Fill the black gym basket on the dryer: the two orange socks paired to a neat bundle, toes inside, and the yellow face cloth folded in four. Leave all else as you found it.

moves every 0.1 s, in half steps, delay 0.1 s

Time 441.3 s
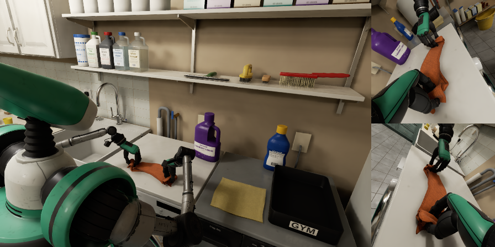C521 R483656465499600502436498577016t515527625i521557626m504558625r487554622l472557609e502632367 L430658493501600500400501508012t514470625i521444626m504442625r487447622l472443609e335616455

R497510506t500508499i500493499m500495500r500493499l500494500 L504510501t501498499i500500499m500505500r500505500l500506500
R497510506t500508500i500493499m500495500l500495500 L506510501m500506500l500506500
R497508504t500502500i500494499m500495500 L506510499m500506499
Ri500495498m500495500 L504508499m500504499
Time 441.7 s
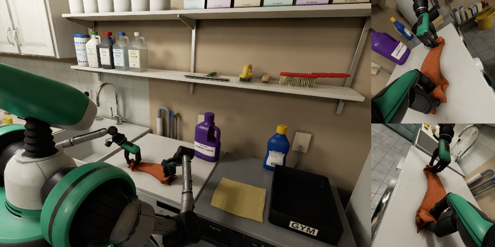C521 R482656466499600502436498577008t515529626i521552626m504553625r487548622l472550610e501631368 L431658493501600500400501508011t514472625i521445625m504447626r487452622l472450610e336617455

Rm500494500 Lt502477493i500508497m500504497r500499500l500499500
Rt501516496i499494498m500498498 Lt505461484i499517493m501508495
Rt503533489i498486494m501494496 Lt507452474i498523489m501512493
R502510500t506547478i497478489m501490494
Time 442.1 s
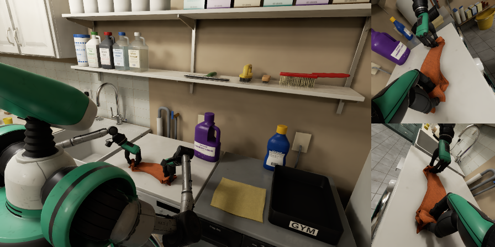C521 R482656466499600502436498577006t515529625i521550625m504551625r487547622l472549610e501631369 L431658493501600500400501508005t514467624i521446625m504447625r487451622l472450610e336617455

Rt507549473i497475486m501488493 Lr501502499
Ri496474486m501487493 Lt507454474i497523488m502514493r501503499l501501500
Rt507548473
Rm501486492 Li497524488
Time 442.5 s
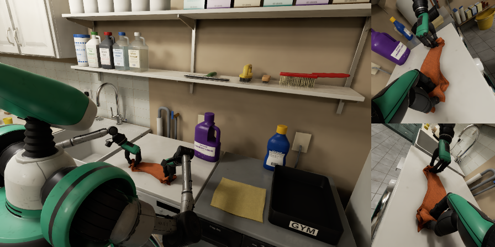C521 R482656466499600502436498577003t515532625i521550626m504551626r487548622l472549610e501631368 L431658493501600500400501508004t514466624i522446625m502448625r487450622l472450610e336617455

Lm504514493
hold
Ri496473485 Lt508453474
Li498525488m504515493
hold
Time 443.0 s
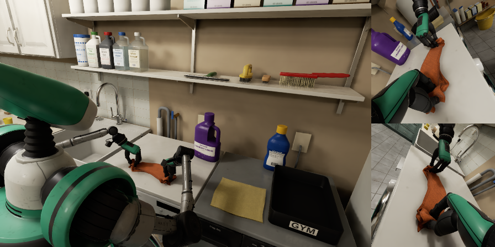C521 R482656466499600502436498577003t515532625i522550626m506551626r487548622l472549610e501631368 L431658493501600500400501508004t514466624i521446625m501448625r487451622l473451610e336617455

R499496504 Li498526487
R491478509 Lt507452473m502516492
R480460515498498502500
R469448522498494502500
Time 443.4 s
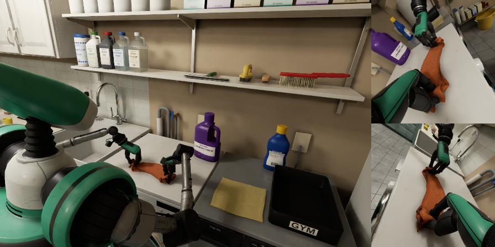C521 R481653467499600501436498577003t515532625i522550626m506551626r487548622l472549610e501631370 L431658493501600500400501508004t514467625i521447626m503448626r487451622l473451610e336617455

R462446531498490500500
R453454539500486500500
R447470541500484498500
R445492542500484498500t506548473
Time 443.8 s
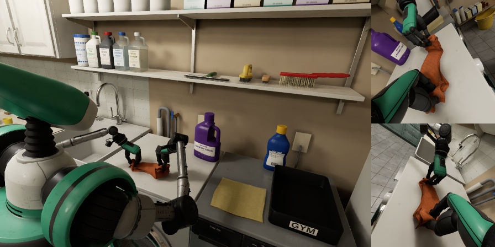C521 R472643474498600501430498571003t516532625i522550626m506551626r487548622l472549610e499626379 L431658493501600500400501508004t514467625i521447626m502448626r487451622l473451610e336617455

R443514542498482498500
R447532541498482500500
R452542537500486500500
R465548525
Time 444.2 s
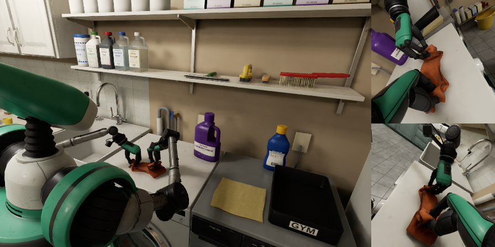C521 R460647482499600499421500562003t516533625i522550626m506551626r487547622l472549610e491621390 L431658493501600500400501508004t514467625i521447626m502448626r487451622l473451610e336617455

R480544515
R491526507
R499510504500498500500
hold
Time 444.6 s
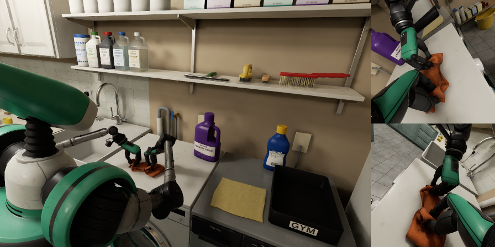C521 R456654485499600499420500561003t516533625i522550626m506551626r487547622l472549610e486622392 L431658493501600500400501508004t514467625i521447626m502448626r487451622l473451610e336617455

R500502500500500500500
hold
hold
hold
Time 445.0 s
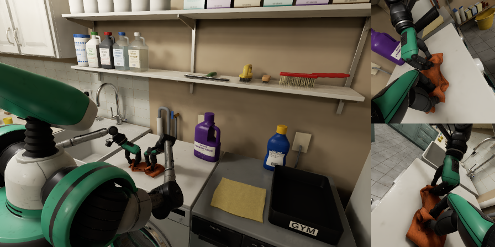C521 R456654485499600499420500560003t516533625i522551626m506551626r487547622l472549610e486622392 L431658493501600500400501508004t514467625i521447626m502448626r487451622l473451610e336617455

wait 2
Rt505547474
Rt503540482i497481491m498492496r500506502l498505501
Rt500506499i500512502m498519503r498525505l494523503
Rt499468501i500540502m498545502r497549502l497544498
Rt499453498i501550498m500546499r498549498l501543493
Rt500449494i498542495m500532497r502532495l504526493
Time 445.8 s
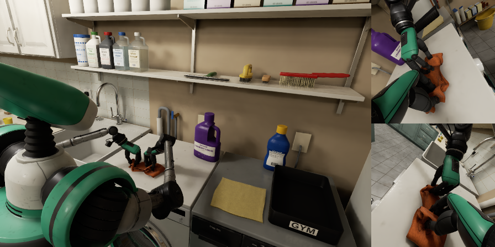C521 R456654485499600499420500560023t516531626i522566629m504572629r485574627l467574612e486622392 L431658493501600500400501508004t514467625i521447626m502448626r487451622l473451610e336617455

Rt500463490i499520496m500516497r504514496l503509496
Rt500478491i499505498l502508496
Rt499500500m500503499l501506497
Rt499509504
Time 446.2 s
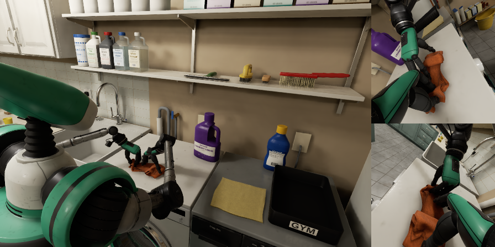C521 R456654485499600499420500560096t516475618i521604625m504606626r488606622l472602604e486622392 L431658493501600500400501508004t514467625i521447626m502448626r487451622l473451610e336617455

Rt500512505
hold
hold
hold
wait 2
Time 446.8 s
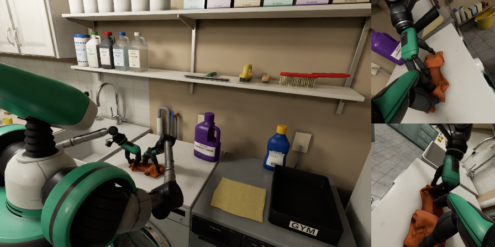C521 R456654485499600499420500560096t515487623i521602626m504606625r488607622l472604602e486622392 L431658493501600500400501508004t514467625i521447626m502448626r487451622l473451610e336617455

hold
R500482502 L500500500
R502454502500500498500 L502486500498500500500
R515434490500506498500 L512470496
R539434473500516498500 L523456491500504500500
